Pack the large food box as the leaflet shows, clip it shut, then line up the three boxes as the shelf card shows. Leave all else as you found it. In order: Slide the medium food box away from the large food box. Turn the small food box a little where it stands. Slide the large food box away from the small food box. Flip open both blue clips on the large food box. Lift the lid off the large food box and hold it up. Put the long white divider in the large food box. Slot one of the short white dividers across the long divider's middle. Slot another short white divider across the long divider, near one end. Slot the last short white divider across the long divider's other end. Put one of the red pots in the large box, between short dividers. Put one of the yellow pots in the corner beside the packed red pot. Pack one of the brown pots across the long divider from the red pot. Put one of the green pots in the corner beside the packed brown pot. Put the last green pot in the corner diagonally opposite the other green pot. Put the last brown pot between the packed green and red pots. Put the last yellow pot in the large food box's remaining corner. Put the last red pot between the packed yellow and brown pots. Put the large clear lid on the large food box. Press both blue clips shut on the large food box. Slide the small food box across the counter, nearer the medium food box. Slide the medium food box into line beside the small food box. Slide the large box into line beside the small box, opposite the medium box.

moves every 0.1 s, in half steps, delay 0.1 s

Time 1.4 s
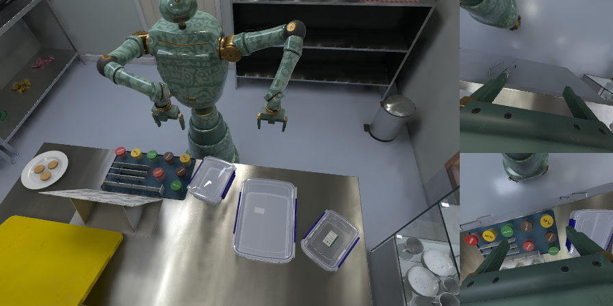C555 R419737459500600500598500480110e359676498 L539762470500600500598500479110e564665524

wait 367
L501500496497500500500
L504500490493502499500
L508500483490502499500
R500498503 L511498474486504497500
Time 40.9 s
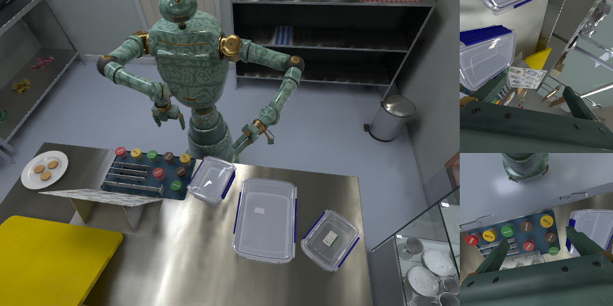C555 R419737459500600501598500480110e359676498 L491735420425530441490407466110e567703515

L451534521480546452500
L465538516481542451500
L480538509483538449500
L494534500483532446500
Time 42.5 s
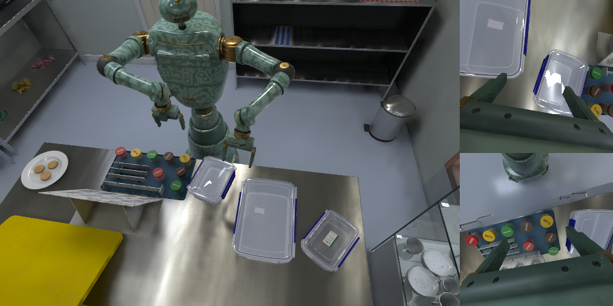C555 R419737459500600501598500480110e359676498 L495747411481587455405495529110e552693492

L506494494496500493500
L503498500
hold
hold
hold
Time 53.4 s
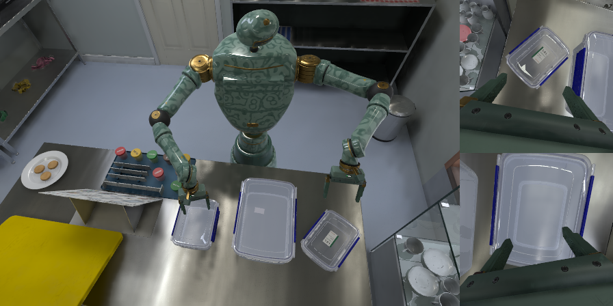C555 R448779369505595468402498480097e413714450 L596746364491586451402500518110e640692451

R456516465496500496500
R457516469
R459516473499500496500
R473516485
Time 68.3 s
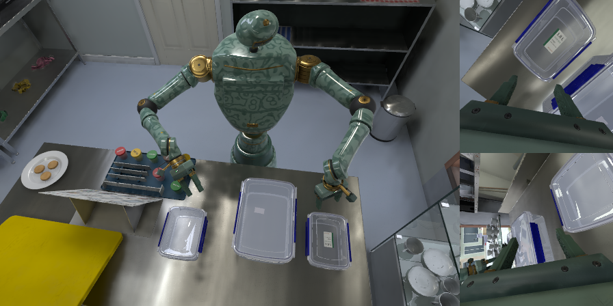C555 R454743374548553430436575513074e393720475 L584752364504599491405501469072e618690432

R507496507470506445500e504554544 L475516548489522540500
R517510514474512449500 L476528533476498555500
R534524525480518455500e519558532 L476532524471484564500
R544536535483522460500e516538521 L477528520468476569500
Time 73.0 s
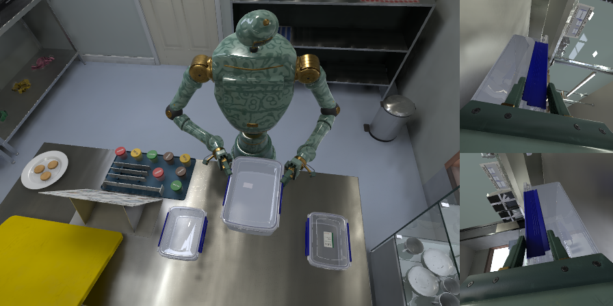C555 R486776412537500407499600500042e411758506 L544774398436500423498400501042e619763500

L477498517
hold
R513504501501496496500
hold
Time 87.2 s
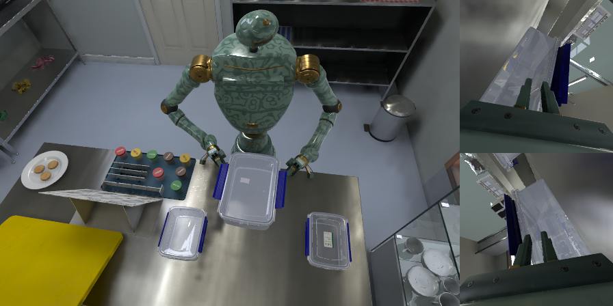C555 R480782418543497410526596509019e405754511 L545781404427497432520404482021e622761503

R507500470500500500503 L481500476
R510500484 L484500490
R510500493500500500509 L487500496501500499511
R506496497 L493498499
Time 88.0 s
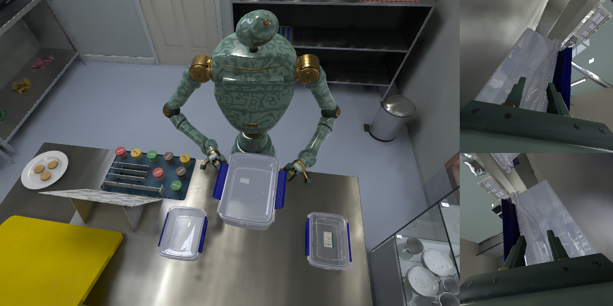C555 R481781411542496409526596508048e408756506 L542779398427497432521404482048e619763495

R504490499501498499509 L494490500501502501509
R504488499 L496486501500502503500
R506490500 L496490501
L496490501
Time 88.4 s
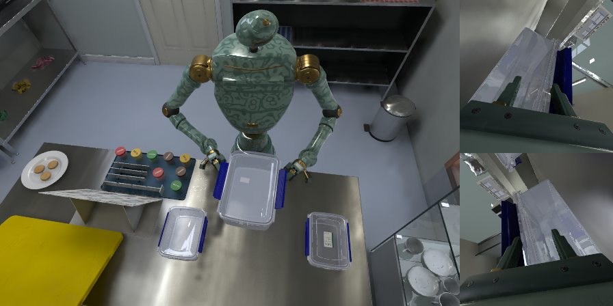C555 R481779411542498409526596509058e408755506 L542778398427498432520404481058e621762495

R504494501
hold
hold
hold
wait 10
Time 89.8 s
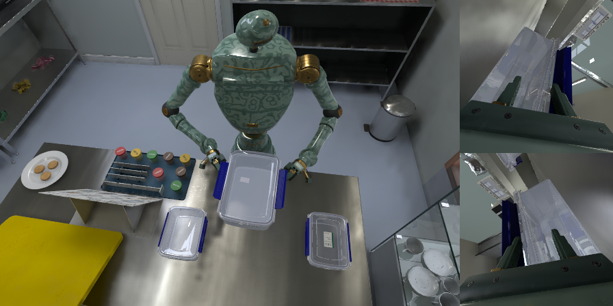C555 R481779411542497409526596509058e407755506 L542778398427498432520404481058e621762494

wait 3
R506500503499498499489 L494502503500500503489
R506506503499498499478 L493506504500500503478
R504508501 L496508504
R504510501499500499489 L497510503500502500489
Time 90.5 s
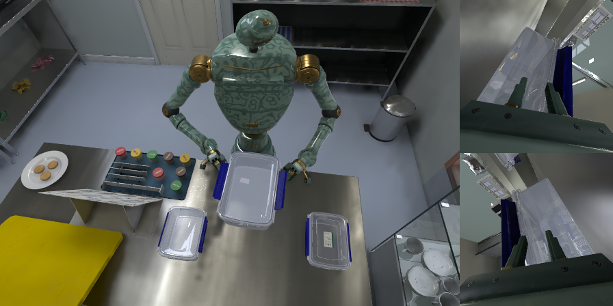C555 R481780411543497410526596509036e408755506 L542779398427497432521404481036e620762495

R504510501 L497508503
R503506503500500500496 L499506504499500499496
R487498507504500513500e483486503 L516498504496500487500
R472492514506500525500 L534490503496502473500
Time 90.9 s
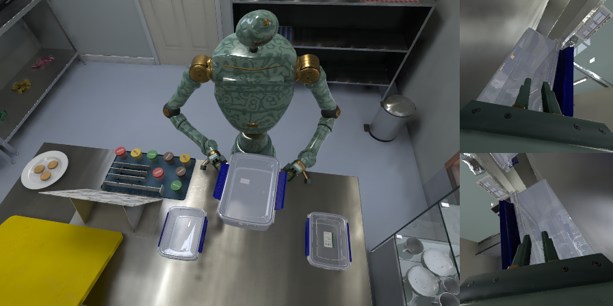C555 R481782411542498409525596509021e409756506 L542781399427498432519404482021e619763495

R462488516506498531500 L544486498494506469500
R456486513504498533500 L545486494494510469500
R452484509504496533500 L545484491493514468500
R452482503506496531503 L544482493493516470500
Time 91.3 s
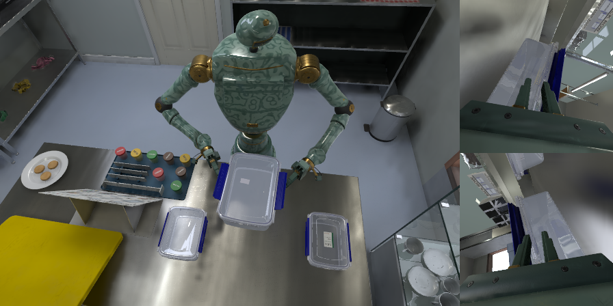C555 R472779415542512410501599514021e400748508 L551778398424513436495401486021e632752490

R457468483507498527500 L537476491491518472500
R466452463507502521503 L525466491490518473504
R469442449510504518500 L516460490491520475500
R471438444513506518504 L507458490491522475503
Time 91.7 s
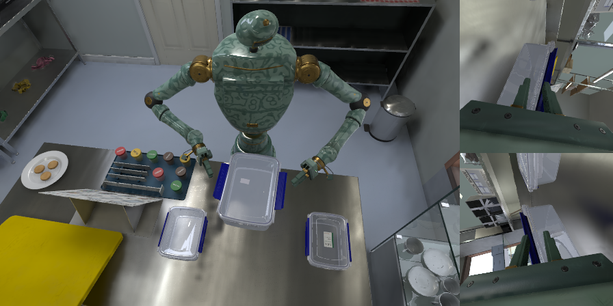C555 R463771409539525412482596520027e391735504 L558772396421525445472404496025e644735481

R466436444513508518500 L500458492494524477500
R459438448513512515504 L491458492500528480500
R450442451514516514500 L487460490503528480500
R443442452516518515505 L487464490503526480500
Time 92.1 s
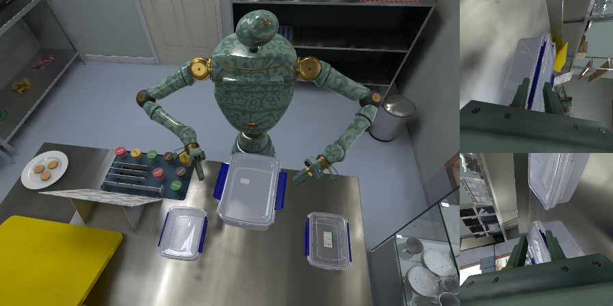C555 R455757397528538412472591531035e387723493 L557763394416537460457410506028e647720470

R442442454516520515500 L491478494503516489500
R446446458514520514500 L499492499501506496503
R467466476509514508500
hold
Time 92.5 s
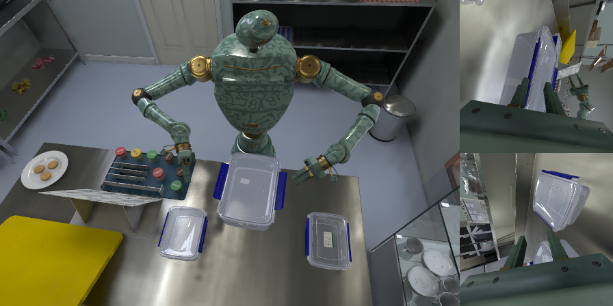C555 R443745387511550414468584544040e386714487 L556759393416544469451413509031e646714464

R497498500
R500500500500500500500
R500500500
hold
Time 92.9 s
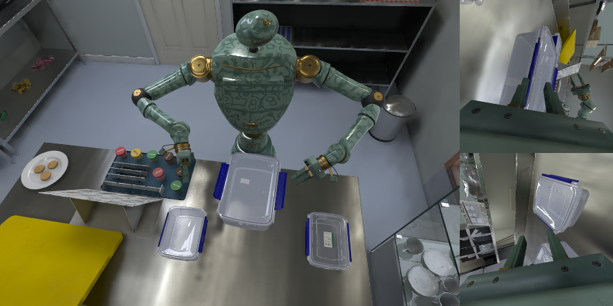C555 R442745387510550414468583545040e386713486 L556759393416544469451413510031e646714464

hold
hold
hold
hold
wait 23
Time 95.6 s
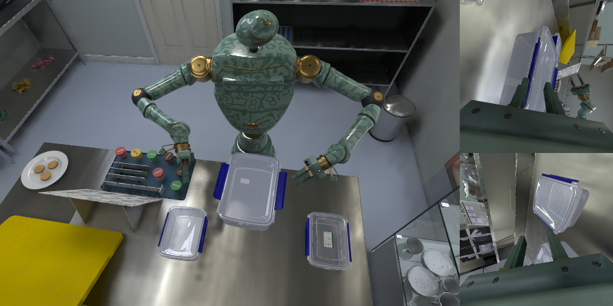C555 R442745387510550414468583545040e386713486 L556759393416544469451413510031e646714464

hold
hold
hold
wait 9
L476508490500500500509e487504479
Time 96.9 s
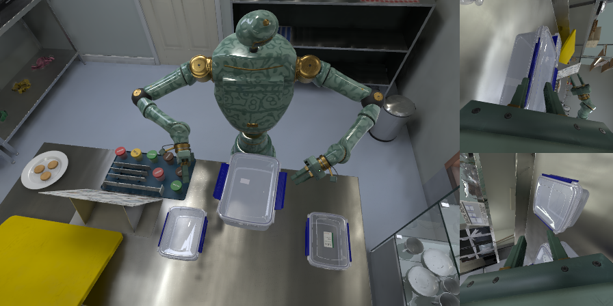C555 R442745387510550414468583545040e386713486 L556759393416544469451413510031e646714464

L452516480e474508458
L446520478499500496500e470508453
L456520482499500493488
L479516490499498490500
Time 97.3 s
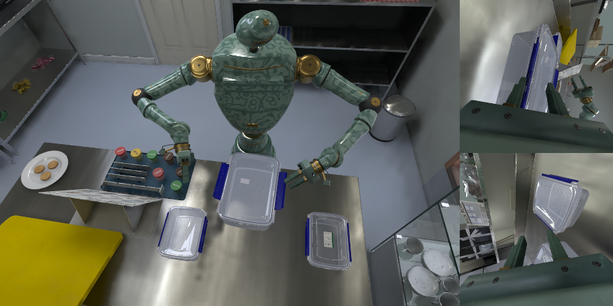C555 R442745387510550414468583545040e386713486 L547763390416545469450414510040e641716457

L499512499497498486484
L507510501497500486500
L508510500499500487494
L507508499499500493500
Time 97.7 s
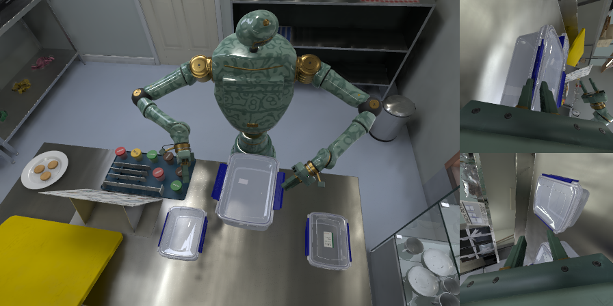C555 R442745387510550414468583545040e386713486 L545766388421552467442419511015e639713452

L506504500499500499492
L506504500500500500500
L506504500
hold
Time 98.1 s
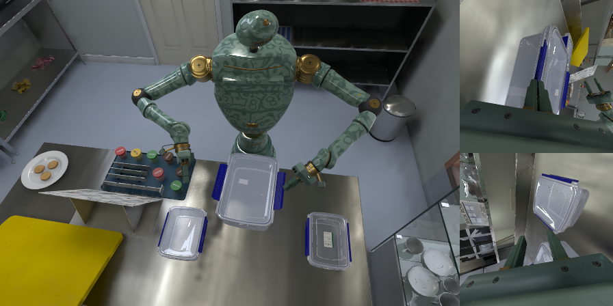C555 R442745387510550414468583545040e386713486 L546767388422554467440421512002e639712452

hold
hold
hold
hold
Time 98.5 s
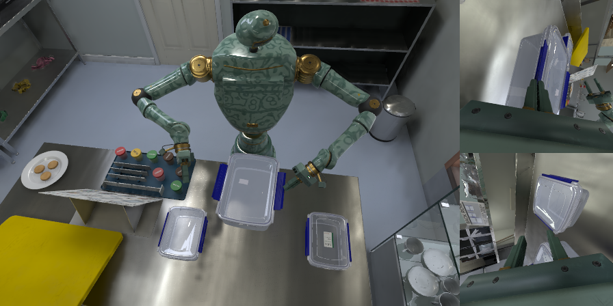C555 R442745387510550414468583545040e386713486 L547767388422554467440421512002e639713453

hold
hold
R483498506506504500500 L500478500500500497500
R465496510513506499500 L496456501
R459496513514506497500 L490440501500498497500
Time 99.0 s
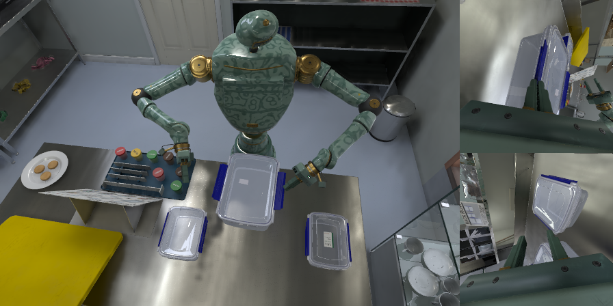C555 R441745388509552415468582547040e386713486 L547766388423554467440421512002e639711452

R458496514514506497503 L483432503500498497500
R456496513516508499500 L476424504500500497500
R460496512516508499500 L469422506500500497500
R459496513516508499500 L458420506500500497500
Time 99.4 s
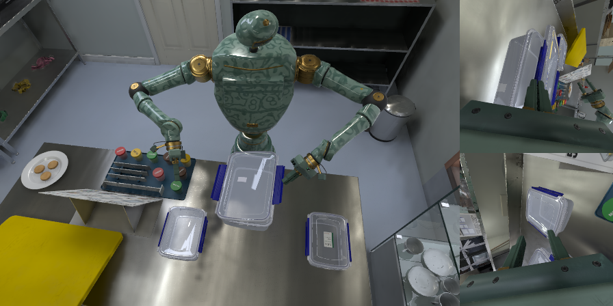C555 R431744391506561421473577558043e383708491 L543751389424556467438423513002e640703451

R459496513514506497500 L446420509501500496500
R459496513514506497500 L432418512500500494500e469450463
R459496513516508499503 L422422513499500496500e457446458
R459496513517508497500 L415430515499500496500
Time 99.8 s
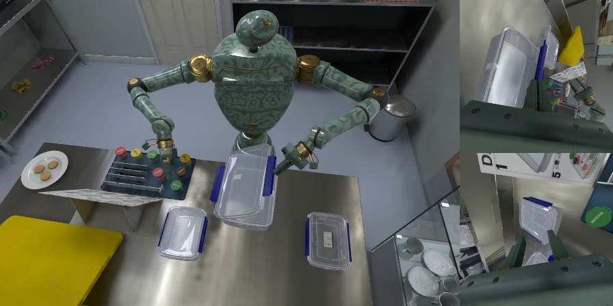C555 R422744393503570428477570567043e382704494 L532734391426559467435425513002e635693445

R459496513514508497503 L410440517499500496500
R459496513516506499500 L403448519500500494500
R459496513516506499500 L400452519500500494500
R459496513514508497500 L397458519499500496500e408460459
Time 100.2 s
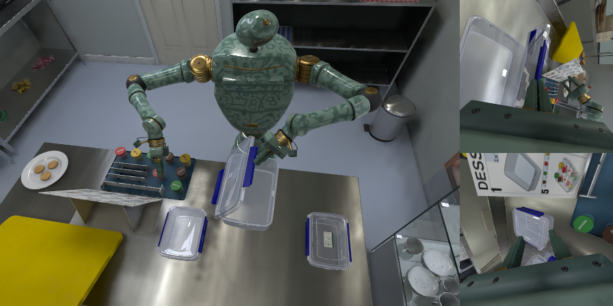C555 R413743396501578437483562576048e381702496 L512720395429562466431429513002e620683434

R460496514514508497500 L398464520499500496500e405456468
R460496514516508499500 L411468519
R460494514516506499503 L425466516499500499500
R460494514516506499500 L448454510
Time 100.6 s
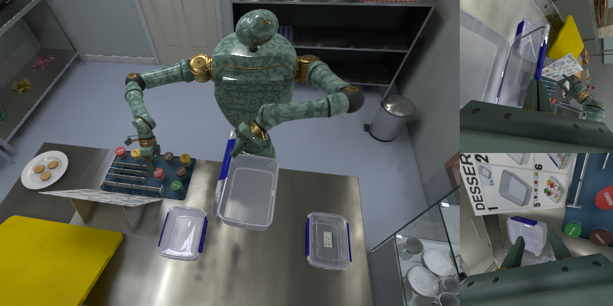C555 R404742399499584446489553584048e381700497 L490713399432565466428432513002e599674427

R460496514516508499500 L476438504
R462494513514508497500 L499426501
R462494513514508497500 L514418500
R462496516516508499500 L533424496
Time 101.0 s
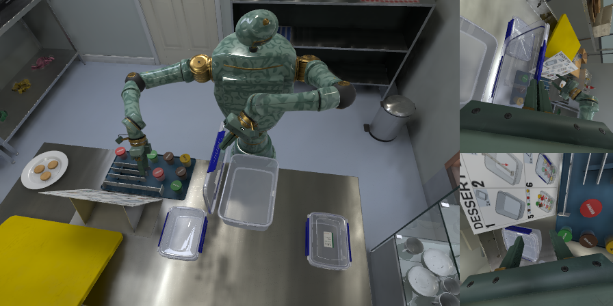C555 R395741402499590457494543590051e381699497 L483700400432565466428432514002e592667428

R462494516514506500504 L548434491
R460494514514506500500 L573448485
R460494514516508499500 L595464484
R462494513516508499500 L607474482e585508534
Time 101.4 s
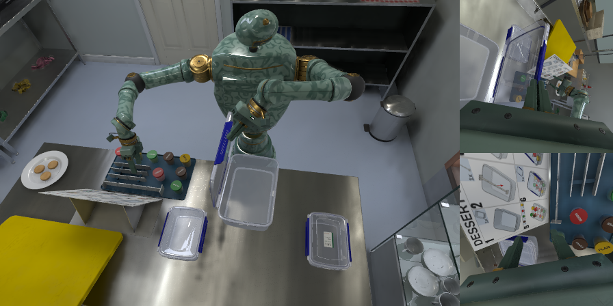C555 R386741406498594467500533594055e382699495 L493686398432565466428432514002e601663432

R460494514516508499500 L614476481
R462494516516508499500 L612476481
R460494514516506499503 L612476481
R460496514516506499500 L614478481501500501500
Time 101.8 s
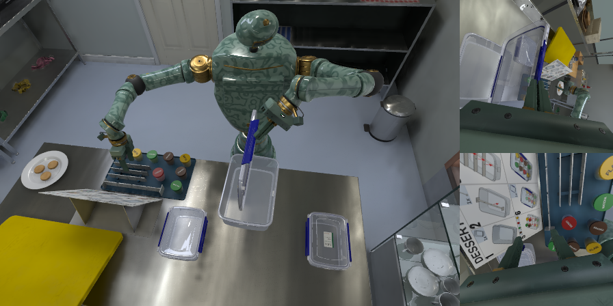C555 R377739409498598479506521597055e382699492 L517680394432564465428432514002e619666439

R460494514514508500500 L616478480
R463494514514508500500 L613478480
R460494514516508499500 L613478480499498501500
R460494514514508497500e508484472 L612476481
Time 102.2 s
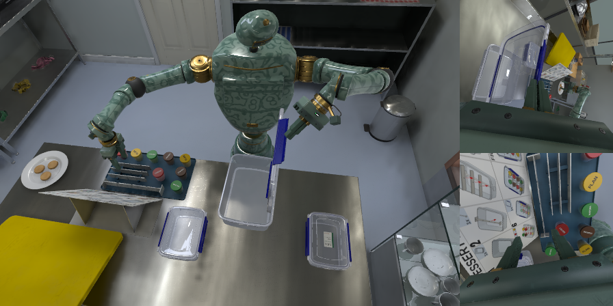C555 R368738412499600490512510599058e384698487 L543675389431564466429431514002e632671448

R463494514513506499503e508484475 L605478483
R477494509508504500500e508496483 L566488490
R493498504 L523496497
hold
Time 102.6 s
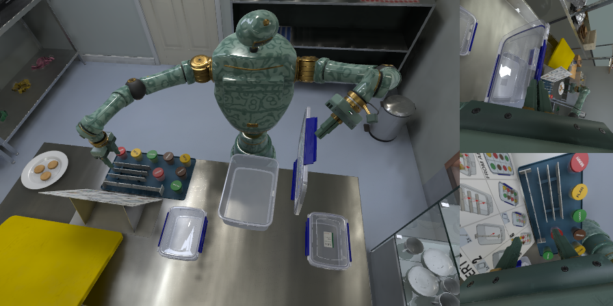C555 R361737414501600500516500599061e386696481 L563671385431563465429431514002e638673454

hold
hold
hold
hold
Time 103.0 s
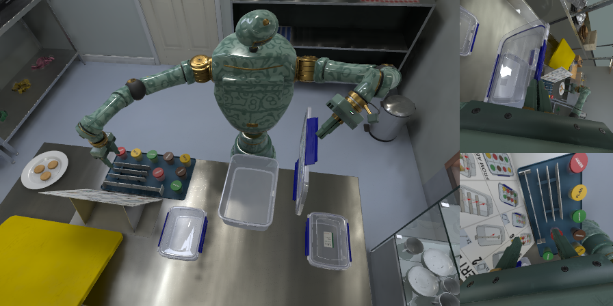C555 R361737415501600500516500599061e386696481 L563671385431564465429431514002e638673454

hold
hold
R500506500e500510500 L500504500e499506496
R500520500e500528497 L501518499e497528489
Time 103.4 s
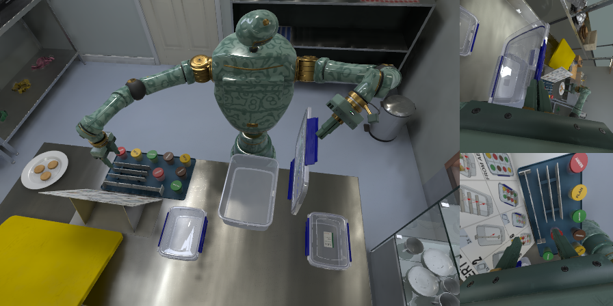C555 R361737415501600500516500599061e386696481 L563671385431564465429431514002e638673454

R501534499e497544497 L500536497501500501500e498552482
R500546500e496552499 L500548497e501564482
R500546500e496548499 L500546500e501558484
R500540500e496542499 L500536503e501548487
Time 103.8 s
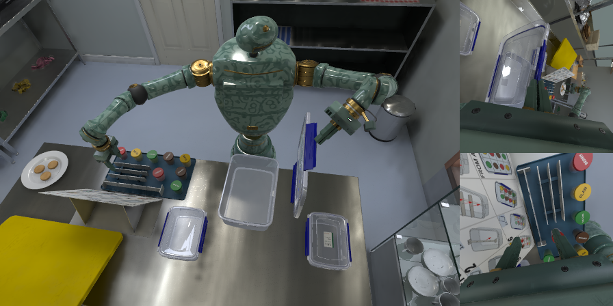C555 R361745414500600500516500599061e385705481 L563679384431564466429431513002e638683451

R499536501500500500500e496542499 L500534503e499546487
R499540501e496546499 L500540500e500552486
R500536500e496542499 L500534500e500548486
R500532503e494538500 L500532503e500544489
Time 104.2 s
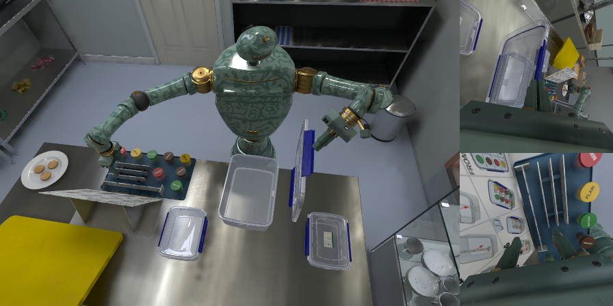C555 R361754414500600500516500599061e384715481 L563688384431564466429431513002e639695448

R500534503e494542500 L500534506e500548486
R501532501e494544500 L501530504e497552483
R501518501e496534501 L500516503e496540482
L499502504e494518489
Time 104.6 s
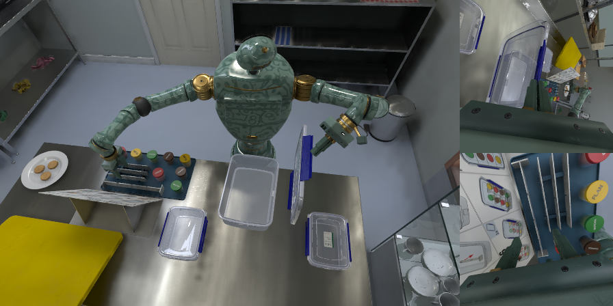C555 R361762414500600500516500599061e383724481 L563696384431564465429431513002e639706445

L500496506
hold
R500502503500500500500
hold
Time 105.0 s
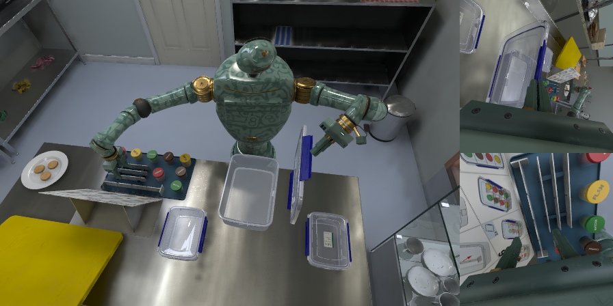C555 R361762415500600500516500599061e383725481 L563696385431564465429431514002e638708444

hold
hold
hold
hold
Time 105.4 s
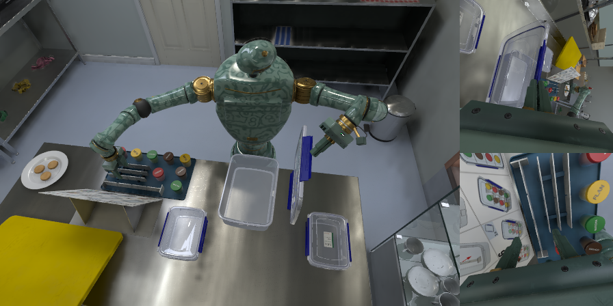C555 R361762415500600500516500599061e383725481 L563696385431564466429431513002e638708444

R499550496500500500477
R499600493500500500460
R497614492500500500478
R499606493
